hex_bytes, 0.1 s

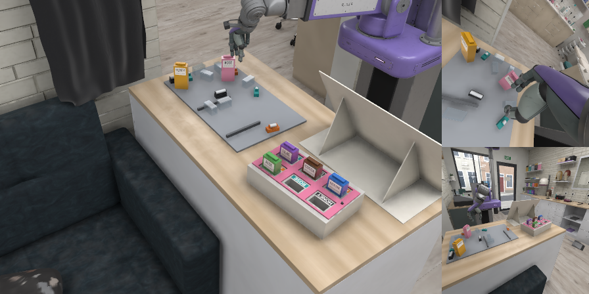R 66 827 1455, 5 99 -14, -33 14 93, 42, tips 15 19 122, 24 76 123, 6 76 123, -8 31 78, -18 32 70. Base. Camera 1869, 1 65 76, 100 -1 0

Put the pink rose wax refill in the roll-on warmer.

8288F27EA80F8208D68D7800800800800800800800800800800800800800800800800800800
